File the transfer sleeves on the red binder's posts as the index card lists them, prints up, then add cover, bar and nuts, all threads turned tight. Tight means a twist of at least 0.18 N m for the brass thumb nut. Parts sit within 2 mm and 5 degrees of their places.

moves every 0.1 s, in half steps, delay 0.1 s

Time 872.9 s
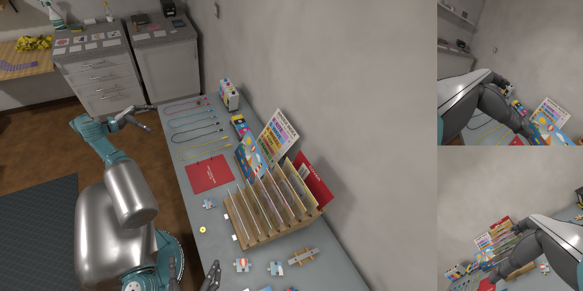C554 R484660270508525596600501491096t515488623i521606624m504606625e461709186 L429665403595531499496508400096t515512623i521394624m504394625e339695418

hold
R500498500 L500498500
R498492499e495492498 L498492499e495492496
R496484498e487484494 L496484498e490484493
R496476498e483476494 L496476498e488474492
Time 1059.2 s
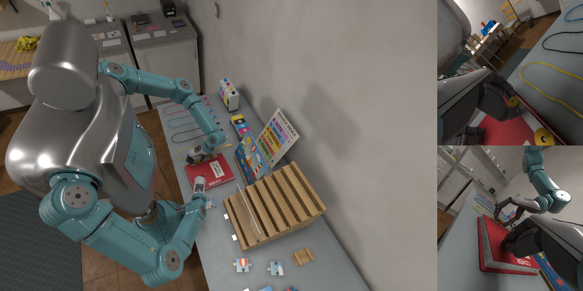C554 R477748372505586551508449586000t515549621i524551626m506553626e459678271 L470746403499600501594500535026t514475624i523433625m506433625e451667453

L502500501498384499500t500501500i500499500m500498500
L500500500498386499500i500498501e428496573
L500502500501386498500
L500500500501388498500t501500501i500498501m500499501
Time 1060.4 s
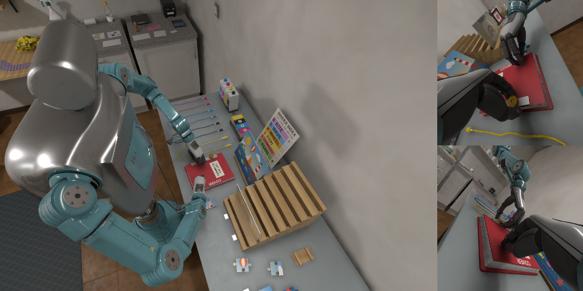C554 R477748372505586551508449586000t515549621i524551626m506553626e459678271 L470746403499600499412499548030t515476624i523431626m506430625e401683466

L501500503503384499500
L501498503503384499500
L501500503503384499500e462556342
L499500502503394499500e491538364
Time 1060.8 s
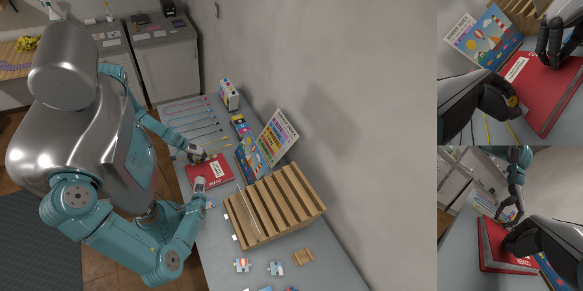C554 R477748372505586551508449586000t515549621i524551626m506553626e459678271 L470746403499600499406499467030t515476624i523431626m506430625e387697438

L500498500503434499500
hold
hold
L501500498
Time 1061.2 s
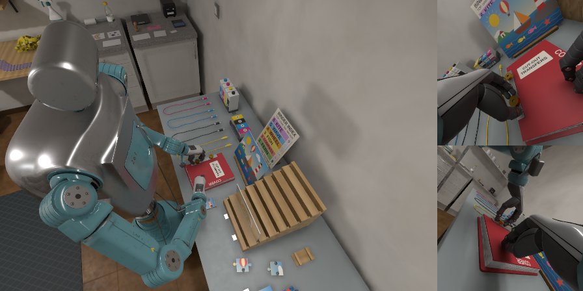C554 R477748372505586551508449586000t515549621i524551626m506553626e459678271 L470746403500600500419500441030t515476624i523431626m506430625e387700428

hold
hold
Lt500496500i500504500m500503500
Lt500495500i500505500m500504500
L502502501t500495500i500506500m500504500
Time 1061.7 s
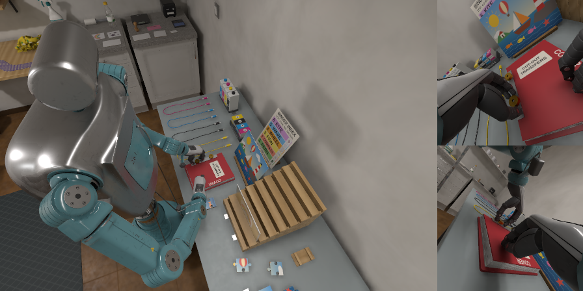C554 R477748372505586551508449586000t515549621i524551626m506553626e459678271 L470746403500600500419500442027t515474625i524433626m506432625e388700428

Lt500495500i500505500m500504500
Lt500499500i500501500m500502501
Lt500494498i500503499m500501499
Lt501488496i499506498m500503498
Lt501485495i499507497m500505497
L502500501500510500500i499508497
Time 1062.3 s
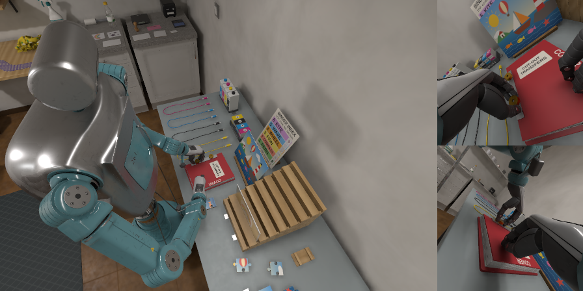C554 R477748372505586551508449586000t515549621i524551626m506553626e459678271 L470746403500600500419500442019t516470624i524436626m506436624e388700428

L502500501500550500500t501485495e502484569
L502500501500590500500
L502500501500612500500
L503500499500616500500t501485496e553432649
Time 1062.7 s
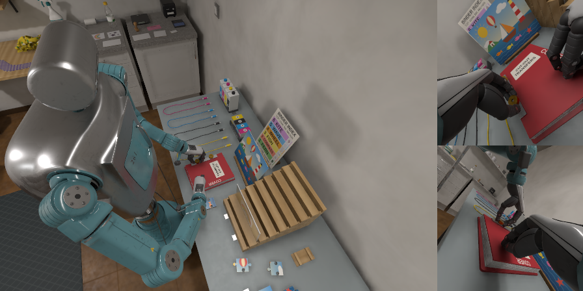C554 R477748372505586551508449586000t515549621i524551626m506553626e459678271 L470746403500600501402500481018t515470624i524436625m506437624e390694448

L501500498499616502500
L501500498497614503500
L499500497497606503500
L500500500497598501500
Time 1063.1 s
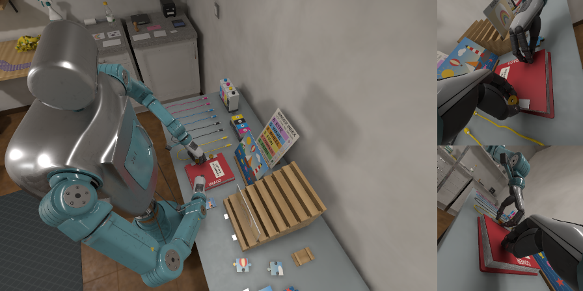C554 R477748372505586551508449586000t515549621i524551626m506553626e459678271 L470746403500600501419499559018t514470624i524437625m506436624e407677471

L500500500497594501500t503488497i499506499m500503499
L499500502499592502500t504490497i499505499
L499500502499594502500
L500500500499604502500t502490497
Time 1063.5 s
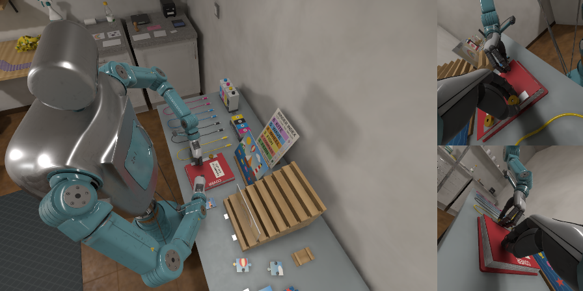C554 R477748372505586551508449586000t515549621i524551626m506553626e459678271 L470746403500600501474499597018t516469624i524436625m506436624e425668474

L499500497499612502500t501489497i498508498
L499500497499616502500t501488497m500505499
L496500500499616502500t500485496i499512497
L493500501499616502500t499484495i500512496
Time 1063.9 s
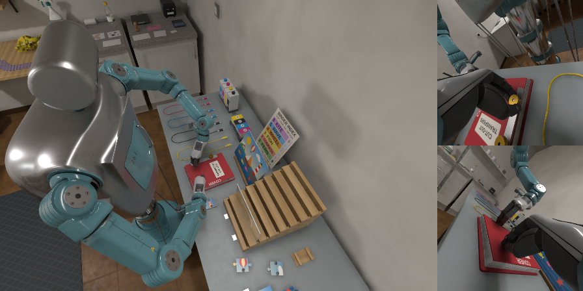C554 R477748372504586551508449586000t515549621i524551626m506553626e459678271 L472746403501600500551500586020t518470624i522432626m506439624e440669463

L490502507504616502500m500502499e571494431
L491502511504618502500t501486495i501514496m500503499e566488431
L496500509503618499500e558484434
L500500509503616499500t506489497e550482439
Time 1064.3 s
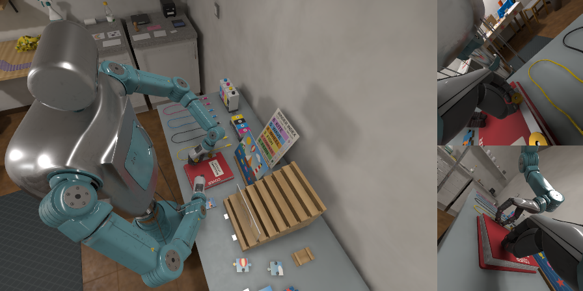C554 R477748372504586551508449585000t515549621i524551626m506554626e459678271 L470746402499600498598501520010t511463622i523435625m506442623e454668448

L504500511503614499500t507491498e540484446
L507500510503616499500t508493498i499511497m500499500e531486455
L507500508502602496500t508495499i499510498m500498501e524486467
L508500506502560496500t508497499i499509498m500497501
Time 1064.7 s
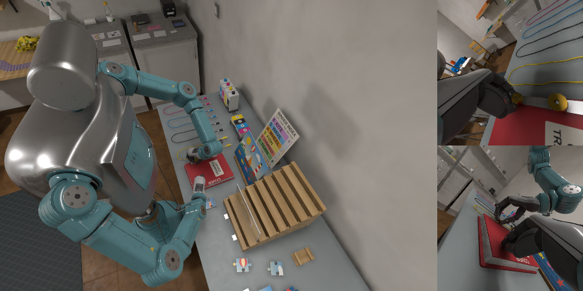C554 R477748372505586551508449585000t515549621i524551626m506554626e459678271 L469746403498600500582501442009t512463622i524434626m506443622e460665439

L509500504502522496500t507498500i499509498m500497502
Lt506499500i499508498m500497501
Lt505498500i499507498
Lt504498499i500506498
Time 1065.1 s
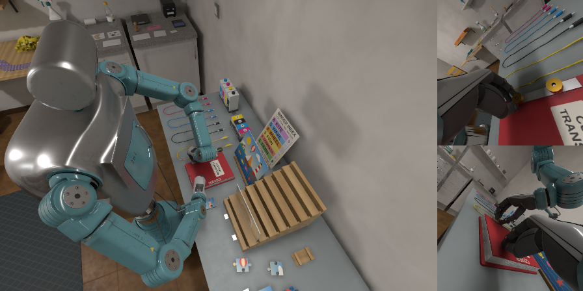C554 R477748372505586551508449586000t515549621i524551626m506554626e459678271 L469746403499600501570502429014t514466623i523435626m506439624e461664438

L511502500499500497500t502499500i500503499
L509502500499502497500t500499500i501500500m500501500
L508502501499468497500t500501500i500499500m500499500
L506502501499420497500t501502500i500499500
L504502500499390497500t501503500i499499500m500497500
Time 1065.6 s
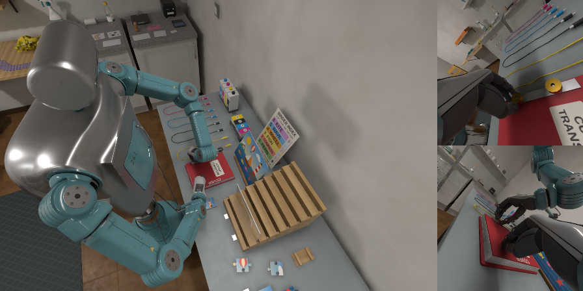C554 R477748372505586551508449586000t515549621i524551626m506554626e459678271 L470746403499600500580501440016t512467623i524432626m506439624e460665440

L503502499501384498500t501504500i499497500m500496500
L500502500501384498500t502508501i500497500m500494501e462510560
L500502500500384500500t503508500i501498499
L500502500498382499500t504507500i501500499m500496501
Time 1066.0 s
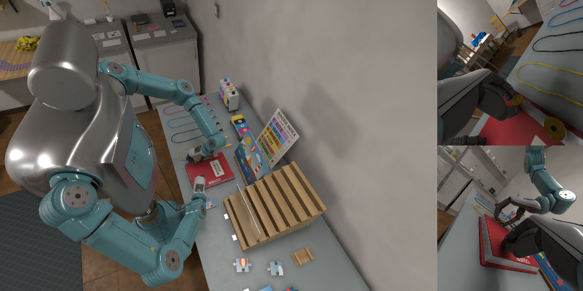C554 R477748372505586551508449586000t515549621i524551626m506554626e459678271 L470746403500600501598500518027t513474624i523430626m506433625e452667451

L500502500499382497500t503504500
L500502500501382498500e426498576
L500500500500384500500
L500500500498386499500t501499500
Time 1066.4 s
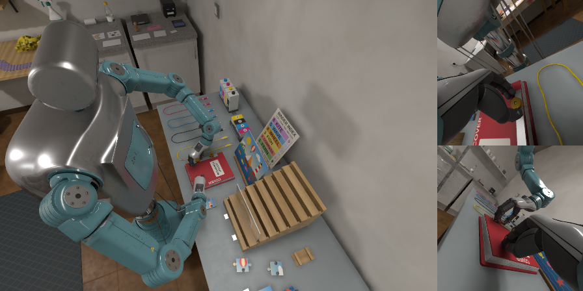C554 R477748372505586551508449586000t515549621i524551626m506554626e459678271 L470746403500600501553499585035t516480624i524430625m506431625e438668466

L500500500498390499500t501498500
L501500498498396499500t501497500
L502498496499404497500t499497500e423514524
L500498496499410497500
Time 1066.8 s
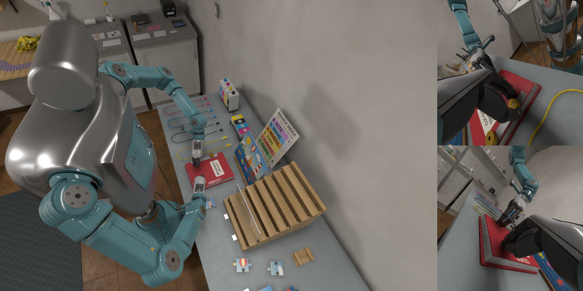C554 R477748372505586551508449586000t515549621i524551626m506554626e459678271 L470746404499600502480498598033t516478624i524430625m506431625e423668475

L499498497499410497500t499498500
L501498498499408497500t499498500
L501498498499404497500t500499500
L503500499499396497500e404582426
